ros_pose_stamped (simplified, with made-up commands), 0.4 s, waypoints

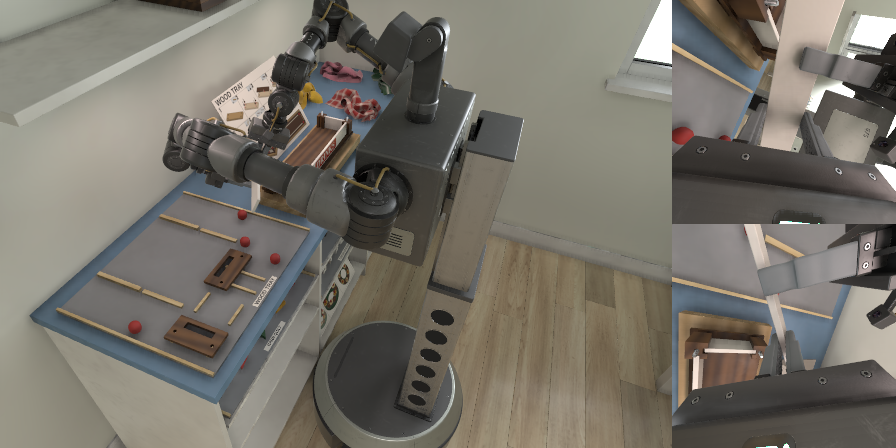R 517 -61 192, 37 21 -91, 78 46 42, 7. L 493 8 184, -78 -46 -42, -37 -21 91, 47. Base. Camera -108 885 948, 27 -69 -67, -92 -39 3
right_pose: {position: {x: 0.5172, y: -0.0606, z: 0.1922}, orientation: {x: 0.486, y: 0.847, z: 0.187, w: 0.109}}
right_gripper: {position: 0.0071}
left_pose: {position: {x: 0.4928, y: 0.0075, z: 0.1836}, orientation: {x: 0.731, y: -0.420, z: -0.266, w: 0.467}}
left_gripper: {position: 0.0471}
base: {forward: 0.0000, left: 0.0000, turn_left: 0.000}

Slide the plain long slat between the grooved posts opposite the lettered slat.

right_pose: {position: {x: 0.5172, y: -0.0605, z: 0.1924}, orientation: {x: 0.486, y: 0.847, z: 0.188, w: 0.109}}
right_gripper: {position: 0.0000}
left_pose: {position: {x: 0.4927, y: 0.0074, z: 0.1836}, orientation: {x: 0.731, y: -0.420, z: -0.266, w: 0.467}}
left_gripper: {position: 0.0630}
